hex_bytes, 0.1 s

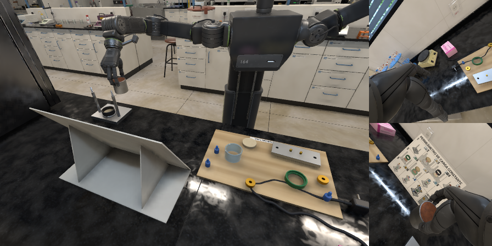R -271 294 686, 1 100 0, -13 0 -99, 46, tips 13 10 105, 20 68 105, 5 69 105, -8 35 47, -18 35 43. L 578 185 492, 0 100 0, 10 0 99, 81, tips 13 10 103, 18 -89 104, 3 -90 105, -11 -90 102, -24 -88 86. Base. Camera 1424, -3 60 80, 100 5 0

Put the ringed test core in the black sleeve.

6C179F7E18038048919BD8008008008008008008008008008008008008008008008048007FF800800800000800800800800800800800800800800800800800800800800800800
